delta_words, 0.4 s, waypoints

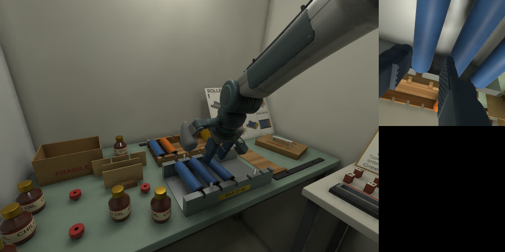R 72 292 492, -20 90 40, -89 0 -45, 38. Base. Camera 377, 1 34 94, 100 -3 0

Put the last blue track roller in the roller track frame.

R left 137 up 19 away 89 tipnear 2 tipright 1
